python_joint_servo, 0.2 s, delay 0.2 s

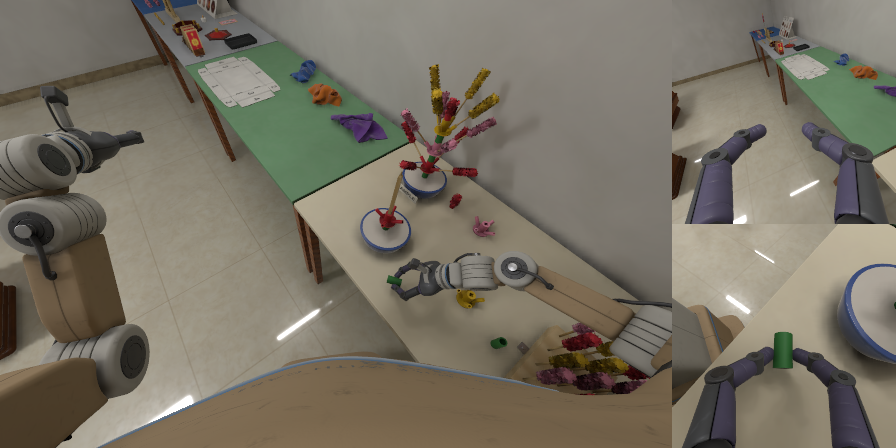R joints 11 40 -42 84 -37 -13 110, 345 -217 54, 31 52 -80, 89 -46 5, 19, tips 0 -19 146, 0 16 146. L joints 23 6 6 116 9 -75 80, 564 379 433, 88 18 -44, 15 -98 -10, 41, tips 0 29 146, 0 -28 147. Torso joints 636. Base. Head -7 55. Camera 86 -9 754, 56 -6 -83, -11 -99 0
right.servo_j([0.184, 0.702, -0.734, 1.464, -0.645, -0.230, 1.918])
right.gripper.move(0.019)
right.move_thumb(0.000, -0.019, 0.146)
right.move_index(0.000, 0.016, 0.146)
left.servo_j([0.405, 0.097, 0.099, 2.020, 0.153, -1.316, 1.389])
left.gripper.move(0.041)
left.move_thumb(0.000, 0.029, 0.146)
left.move_index(0.000, -0.028, 0.147)
torso.move(0.636)
base.move(0.000, 0.000, 0.000)
head.move(-0.115, 0.968)

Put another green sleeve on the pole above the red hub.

right.servo_j([0.248, 0.804, -0.740, 1.683, -0.703, -0.348, 1.824])
right.gripper.move(0.002)
right.move_thumb(0.000, -0.013, 0.144)
right.move_index(0.000, 0.007, 0.143)
left.move_index(0.000, -0.029, 0.147)
